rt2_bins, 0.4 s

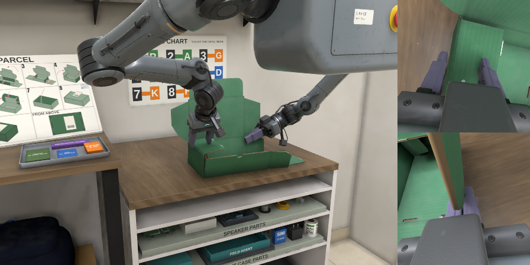R 519 -191 66, 16 91 -38, 99 -17 2, 6. L 476 41 103, 54 -15 -83, -16 -98 8, 51. Base. Camera -471 575 414, 85 -47 -25, -49 -87 -1

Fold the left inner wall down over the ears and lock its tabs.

0 128 128 128 128 128 128 255 128 128 128 128 128 128 88 128 128 128
